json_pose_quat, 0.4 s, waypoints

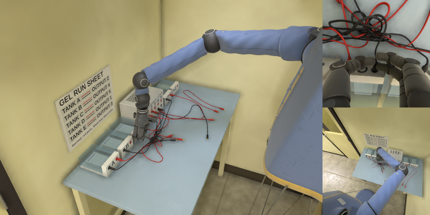R 838 -96 42, 8 2 -100, -15 99 0, 0, tips 0 -14 159, 15 7 159, -15 11 161. Base. Camera 136 843 1016, 43 -71 -55, -86 -51 -2
{"arm": {"position": [0.838, -0.096, 0.042], "rotation": [0.041, -0.075, 0.996, 0.005], "gripper": 0.000, "thumb": [0.000, -0.014, 0.159], "index": [0.015, 0.007, 0.159], "middle": [-0.015, 0.011, 0.161]}, "base": [0.000, 0.000, 0.000]}

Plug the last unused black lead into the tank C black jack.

{"arm": {"position": [0.837, -0.096, 0.043], "rotation": [0.042, -0.075, 0.996, 0.003], "gripper": 0.017, "thumb": [0.000, -0.021, 0.159], "index": [0.015, 0.019, 0.160], "middle": [-0.015, 0.020, 0.160]}, "base": [0.000, 0.000, -0.001]}
